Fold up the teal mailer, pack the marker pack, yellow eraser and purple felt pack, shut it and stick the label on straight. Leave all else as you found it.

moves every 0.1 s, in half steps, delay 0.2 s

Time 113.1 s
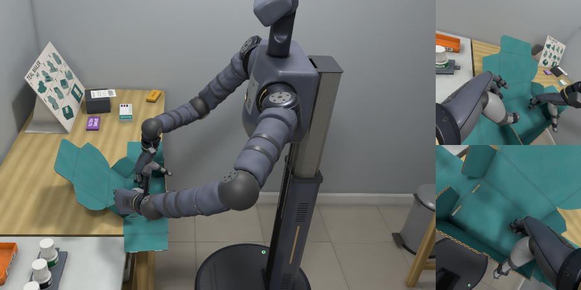C533 R454759581551586507415551487096t513485622i521598626m504597626r487595622l472595607e490717651 L441733533507547588599489498042t515492624i515413625m506457574r490460566l479461560e518665456

L474532514529482496500
L474532516532482495500
L474532516529482496500
L477532513527484496500
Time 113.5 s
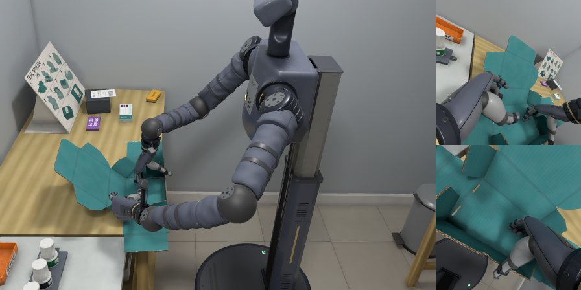C533 R454759581551586507415551487096t513485622i521597626m504597626r487595622l472595607e490717651 L436739537498528596599485507042t515492624i515413625m506457574r490460566l479461560e519678460

L487532508519488496500
L498534506511492498500
L509530504
L518522505
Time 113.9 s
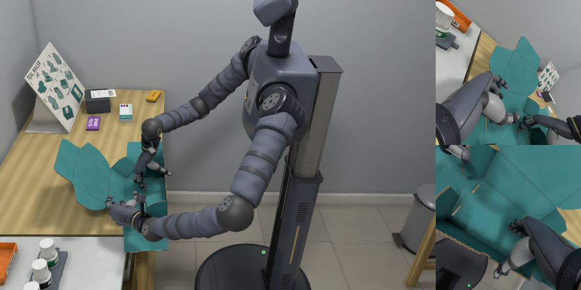C533 R454759581551586507415551487096t513485622i521597626m504597626r487595622l472595607e490717651 L432745539488511599597481514042t515492624i515413625m506457574r490460566l479461560e519691465

L527512503
L534504504
L538502504i499501500
L539502507
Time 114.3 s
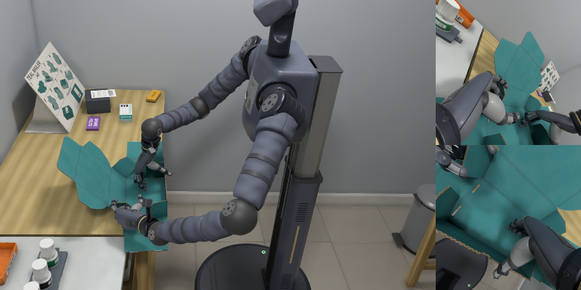C533 R454759581551586507415551487096t513485622i521597626m504597626r487595622l472595607e490717651 L437748540487510599597482514043t515492624i516412625m506457574r490460566l479461560e522694466

L537506506i498502500
L533508505
L528512505i497501500
L525514505500502500500i497501500
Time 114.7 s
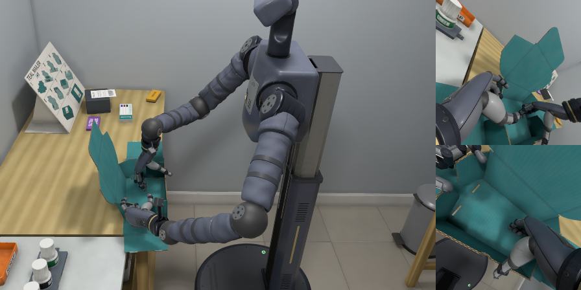C533 R454759581551586507415551487096t513485622i521598626m504597626r487595622l472595607e490717651 L445747542487510599597482515042t515492624i517413625m506457574r490460566l479461560e528694464

L518520502498502513500
L510524500497500527500
L506528502496500531500i497499499
L504528501494500530500
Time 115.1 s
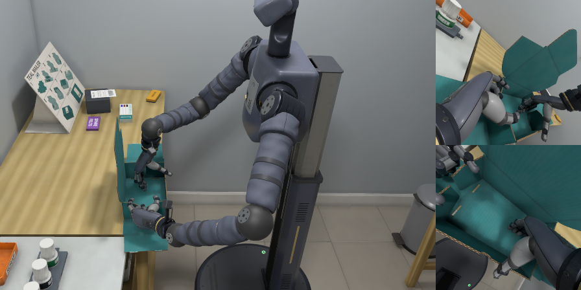C533 R454759581551586507415551487096t514486622i521598626m504597626r487595622l472595607e490717651 L449749542487510599599490514041t515492624i516415626m506457574r490460566l479461560e532696464

L503524499495500518500i496498499
Lt494503500
Lt489504500i497498500
Lt486505500i497498500
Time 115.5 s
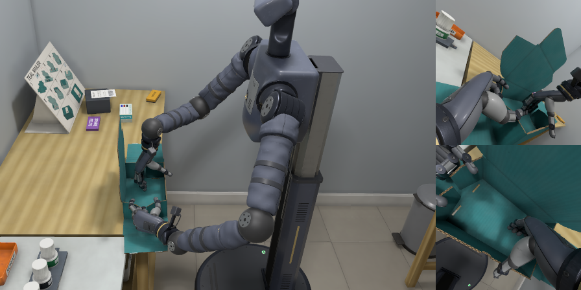C533 R454759582551586507415551487096t514486622i521598626m504597626r487595622l472595607e490717651 L450751542485510598599509514039t524490624i515415625m506457574r490460566l479461560e533702468

Lt485505500
Lt483506499
Lt482506499
Lt481506498
Lt480506498
L502520501t478506497
R505514503 Lt477506497i498499499
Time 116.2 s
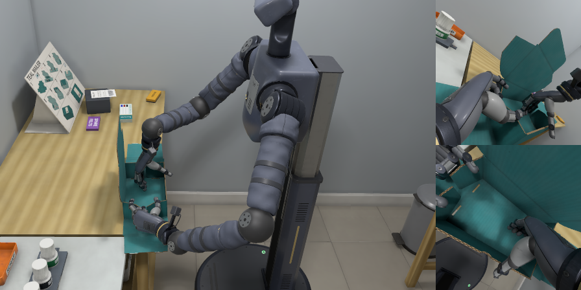C533 R454759582551586507415551487096t514486622i521598626m504597626r487595622l472595607e490717651 L450751542485510598599509514041t523491625i514413626m506457574r490460566l479461560e533702468

R514504505501500506500 Lt478507497i499499499
R525490505500500514500 Lt477507497
R527472503498500518500t501510503i500496501m500497500r500498500l500499501
R521456502498500513500t500501500i500503500m500503500r500506500l500505498 Lt476506497i499500500
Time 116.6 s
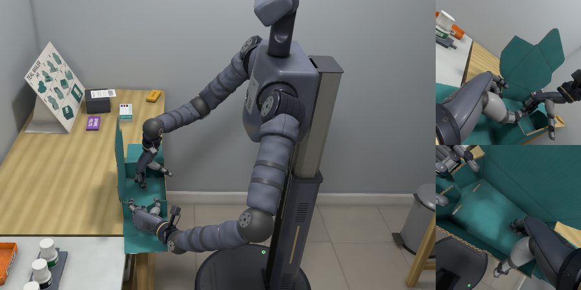C533 R456759582550587507414550487093t514489623i521597626m504597626r487595622l472595607e491717652 L449751542485510598599508514042t521492624i514413625m506457574r490460566l479461560e533702468

R509440504499496509500t500498499 Lt475506497
R499454504i500504499 Lt475506496
Lt474506496i499501501
R498500499501498498500
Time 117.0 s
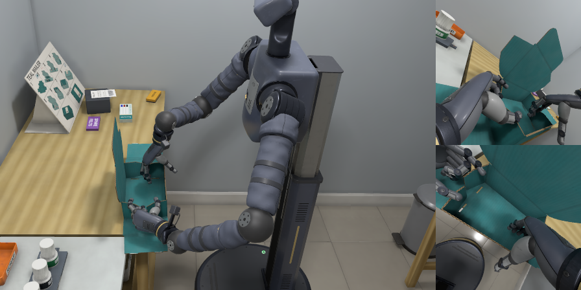C533 R460750583540592506410540486089t515495625i521599626m504599626r487599622l473597606e492718656 L449750542485510598599508514043t520493624i515413625m506457574r490460566l479461560e533702468

Lt474505496
R498502499
L498502499500500500500t475504496
Lt475503496
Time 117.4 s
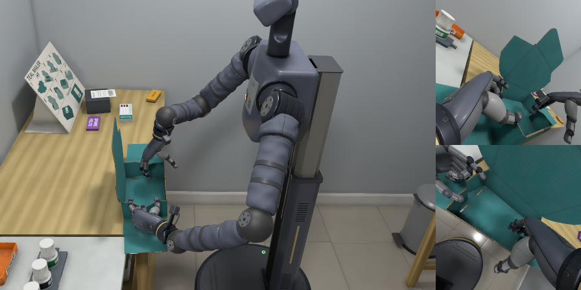C533 R460748583539592507410540485092t515493624i521600625m504600626r487601622l473599605e491717656 L449750542485509598599507514044t520494624i514413626m506457574r490460566l479461560e533702468

R498500499 Lt478502496i500501500
Lt482499496i501501499
Lt483498496
Lt485498497
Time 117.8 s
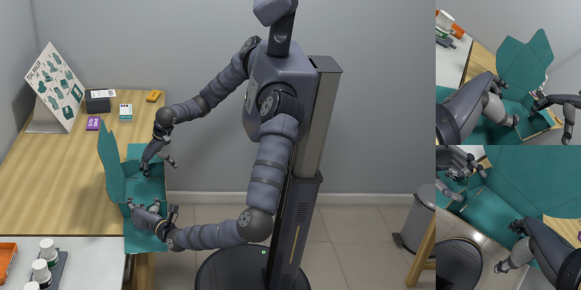C533 R459748583540592507410540485092t515493624i521600625m504600626r487601622l473599605e491717656 L448749542485509598599506515046t512496624i514413626m506457574r490460566l479461560e533701467

Lt486497497
R498496499 L504520498t487496497
R499488502500498500500 L505528496495502504500t487496498
R499482502499496502500 L508536496494502506500t488497498
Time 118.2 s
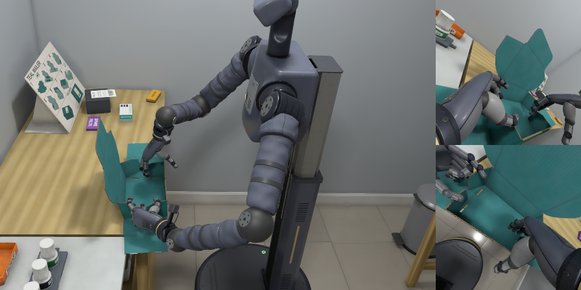C533 R460748583540592507410540485092t515493624i521600625m504600626r487601622l473599605e491717656 L449749542485509598599506515044t512494623i515414625m506457574r490460566l479461560e533701467

R498482503 L508540496t488498499
R495480511499488502500 L507540497t485499499i499500501
R491480520497474505500 L505536496494500501500m500499501
R488484525496466507500
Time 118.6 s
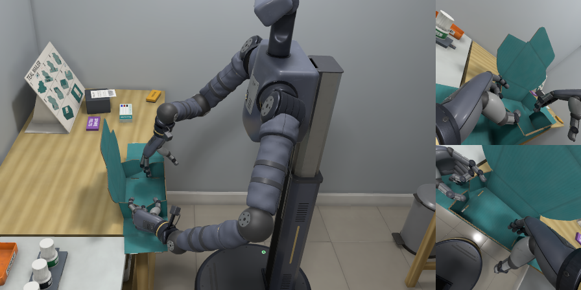C533 R460744584539592507410539483092t515493624i521600625m504600626r487601622l473599605e490716656 L450751542485509598599509514039t521489622i517414625m506457574r490460566l479461560e533702468

R488488528494464506500 Lt479503499
R488488528494464506500 Lt478504499i495500499
R487490527494464508500 Lt477504499
R485490526494464508500 Lt476504498i494500499
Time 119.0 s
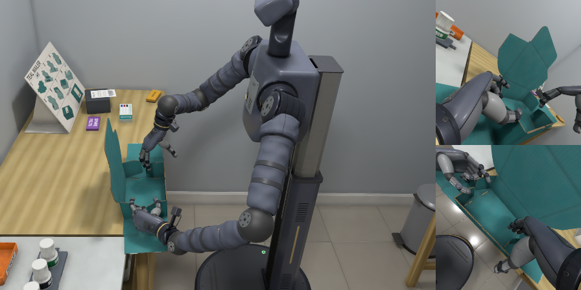C533 R459740589532594512414534462092t515493624i521600625m504600626r487601622l473599605e490713664 L450751542485510598599510514038t524488623i518414626m506456575r490460566l479461560e533702468

R483490525496466507500 Lt476505498i495499499
R483490525494466506500 Lt476505498i495499499
R483490525494464506500 Lt475505498i494499499
R483490525494464508500 Lt474505497i494498499m501501500
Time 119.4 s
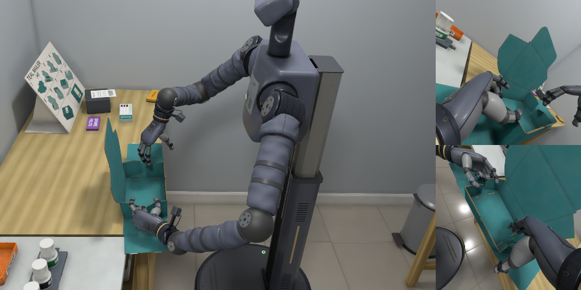C533 R456737595523596515426527439092t515493624i521600625m504600626r487601622l473599605e490710674 L450751542485510598598510514039t523489623i517415626m506456575r490460566l479461560e533702468

R483490525493466507500 Lt474505497i494498499
R489494527490468508500 Lt474506497i494498499
R496500531487468508500 Lt474506497i494497499
R507504536482470509500 Lt473506497
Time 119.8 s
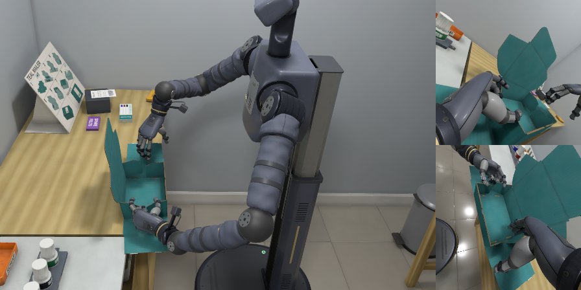C533 R453735601513598515443520420092t515493624i521600625m504600626r487601622l473599605e491705683 L450751542485510598598510514039t522490624i516415625m507457574r490460566l479461560e533702468

R516508540476474508500 Lt472505496
R521512543473478508500 Li494496499m499500500
R526516544470480509500 Lt471505496
R528518541470480509500 Lt471506496
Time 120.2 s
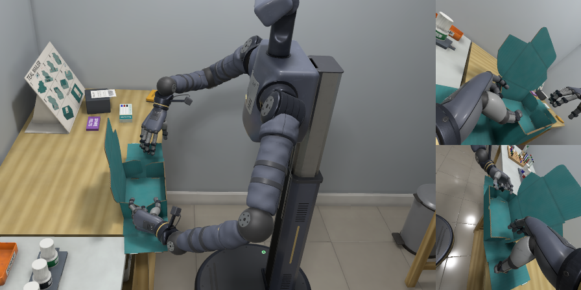C533 R455735608503600504462505408092t515493624i521600625m504600626r487601622l473599605e501702695 L450751542485510598598510514040t522491624i515415625m507457574r490460566l479461560e533702468

R526518540470480509500 Lt470505495
R525516538471482507500
R523516537473484508500 Lt471506495m500499501
R519514530477486506500
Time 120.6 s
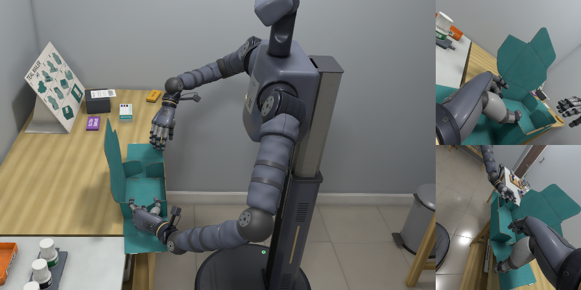C533 R462738617497598481476481405092t515493624i521600625m504600626r487601622l473599605e516695709 L450750542485510598599510514040t521490624i514414626m506457574r490460566l479461560e533702468

R513512521482488505500 Lt471505495
R503508509491492503500
hold
Lt472505495i496497499
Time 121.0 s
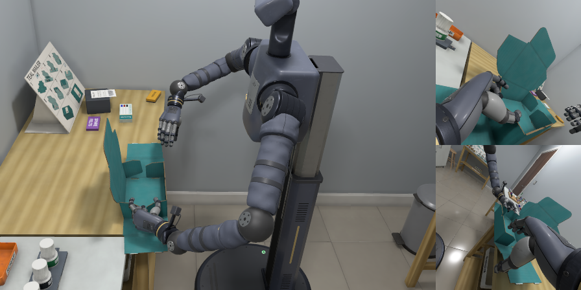C533 R467740623495593464487464408092t515493624i521600625m504600626r487601622l473599605e526690715 L450750542485510598599510514040t520490624i514414626m506456574r490460566l479461560e533702468

Lt472504495
Lm500500501
Lt472505495
hold
Lt472506495
Lt472507495
Lt472508495
Li497497499
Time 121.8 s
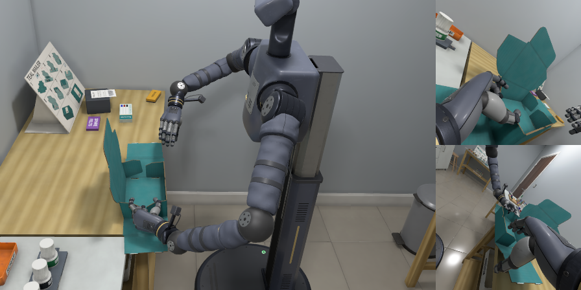C533 R467740624495593463489463408092t515493624i521600625m504600626r487601622l473599605e526690715 L450750542485510598599510514039t520489622i514413625m506456574r490460566l479461560e533702468

Lt472509495
hold
R494502498
hold
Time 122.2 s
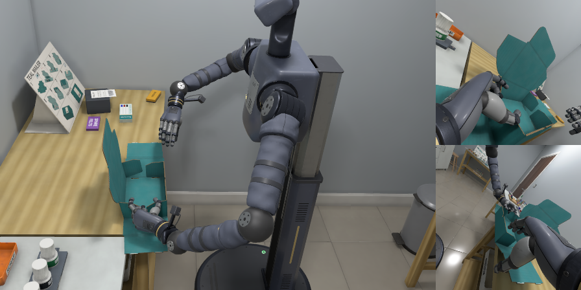C533 R467740624495593463489463408092t515493624i521600625m504600626r487601622l473599605e526690715 L449750542485510598599510514040t520490622i515414625m506456574r490460566l479461560e533702468

hold
R497510505494504501500t500503500i500498500m500499500r500499500l500498501 Lt472508496
R499522512489508502500t500511500i500490500m500491500r500491500l500491504e525498505 Lt472508495
R502534523482514505500t500513500i500488500m500489500r500489500l500489504 Lt473508496
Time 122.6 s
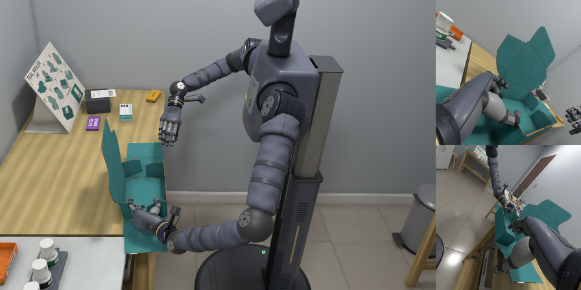C533 R467740624495593463489462408092t515493624i521600625m504600626r487601622l473599605e526691715 L449750542485510598599510514041t520491622i515414625m506456574r490460566l479461560e533702468

R501544530476518508500t500512500i500489500m500489500r500489500l500489503 Lt472507495
R504550534473520508500t500501500i499500500m500500499l500498501 Lt473508496
R505552535473522508500t500510500i500495500m500497500r500493500l500498500
R503554536474522509500t500503500i500497500m500496500r500498500l500499500
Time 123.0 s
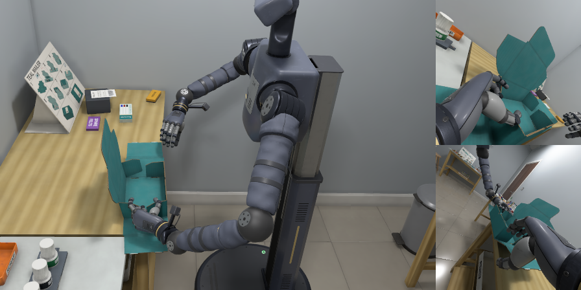C533 R467748629486585450481448417066t515507624i521587626m504589626r487589622l473586610e535693714 L449750542485510598599510514041t521491622i515413625m506456574r490460566l479461560e533702468

R502554533474522509500t500504500m500495500r500496500l500497500
R501552530474522509500i500498500m500495500l499501499
R500550529474522509500t500509500i500495500m500499500l499503498
R494542520476524510500t500499500i500499500m500498500l499505498e537558424 Lt474508496
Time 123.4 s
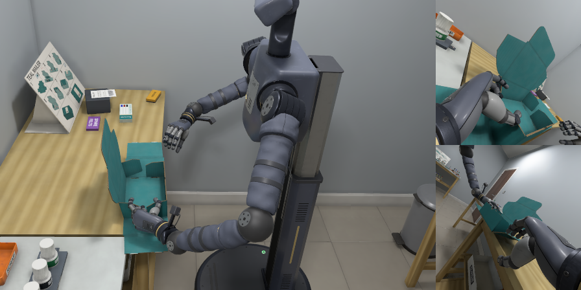C533 R468758636471572437473431433059t515511624i521584626m504585625r488585622l473582611e552705705 L449750542485510598599510514041t521491622i515413625m506456574r490460566l479461560e533702468

R486532507479528510500t500498500l500502499e533558416 Lt473507496m500501501
R476522496483530510500l499503499e527552414 Lt474508496i495497499
R469514489488530511500t500498500l499503499e518542420
R465512484488532511500
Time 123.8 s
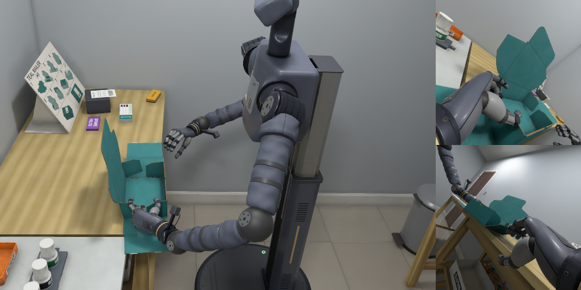C533 R467765640453557433468418453057t515512625i521583626m504583625r488583622l474582611e560718689 L449750542485510598599510514041t521491622i515413625m506457575r490460566l479461560e533702468

R464510483489532509500
R464500483490526508500e502528422
R466486482493518507500 Lm500499499
R476466472499506502500
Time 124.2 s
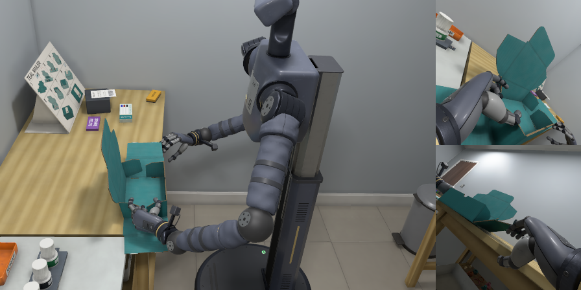C533 R459767638434547441465412468058t515511625i521583626m504583625r488583622l473582611e563726672 L449750542485510598599510514041t521491622i515413625m506457575r490460566l479461560e533702468

R486448464502496497500 Li495498499
R493440457504490493500 Lt475508496
R495438453504488493500e512484539 Lt474508496
R495444446507484493500 Lt475508496
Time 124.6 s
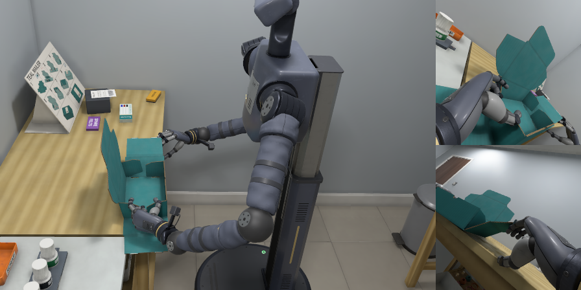C533 R455758631432546442465411470057t515511625i521583626m504583625r488583622l473582611e565728665 L449750542485510598599510514041t521491622i515413625m506456574r490460566l479461560e533702468

R495452439507482493500 Lt474508496
R494460433507482493500 Lt475508496
R494468431507480493500 L507538500t474508496
R494476441506482494500 Lt475508496m500501501
